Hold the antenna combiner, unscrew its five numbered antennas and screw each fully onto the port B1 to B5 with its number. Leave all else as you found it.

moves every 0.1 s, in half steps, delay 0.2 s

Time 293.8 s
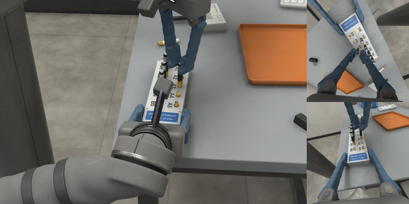C539 R501645420513542590599500485069e411639364 L509632440500600500450500587014e539551516

L500500500500644500500
L500500500502646501500
L500498500502646501500
L500500500500646500500
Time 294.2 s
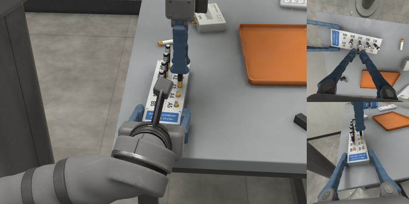C539 R501645420513542590599500485069e411639364 L509632440501600500533500594014e538544515

L500500500499644502500
L500500500499644502500
L500500500500644500500
L500500500500644500500e490468490
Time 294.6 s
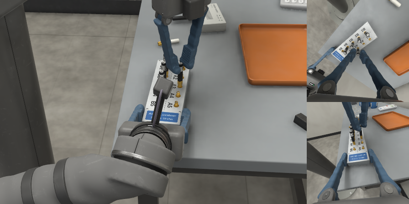C539 R501645420513542590599500485069e411639364 L509632440500600500597500524014e537539514

L500500500500646500500
L500498500500646500500
L500498500500646500500
L500500500500644500500
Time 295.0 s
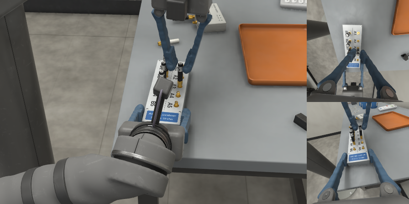C539 R501645420513542590599500485069e411639364 L509632440500600500587500450014e536534512

L500500500500644500500
L500500500500644500500
L500500500502646501500
L500500500502646501500
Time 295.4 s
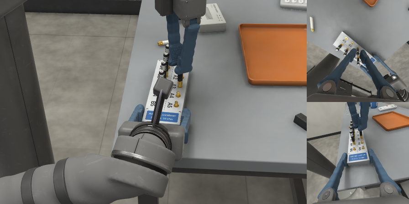C539 R501645420513542590599500485069e411639364 L509632440500600500507500400014e535531511

L500500500500646500500
L500500500500644500500
L500500500500636500500
L500500500500596500500
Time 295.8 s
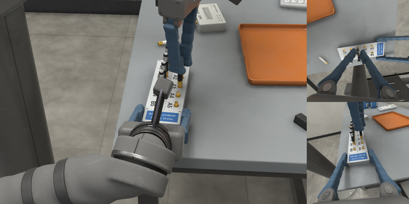C539 R501645420513542590599500485069e411639364 L509632440500600500435500424014e533528510

L500500500500550500500
hold
hold
hold
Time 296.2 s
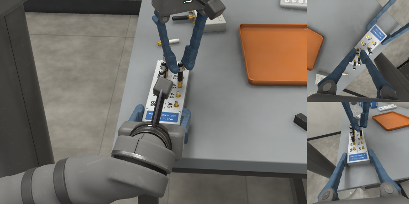C539 R501645420513542590599500485069e411639364 L509632440500600500406500467014e533527510

L500500500500500500487
hold
hold
hold
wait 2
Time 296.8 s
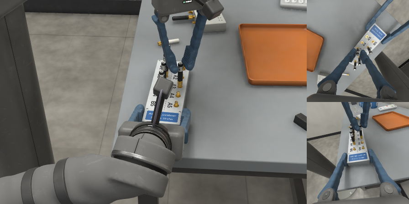C539 R501645420513542590599500485069e411639364 L509632440500600500405500467009e533527510

L500500500500492500500
L500500500500452500500e500498497
L500500500500406500500
L498500499500374500500
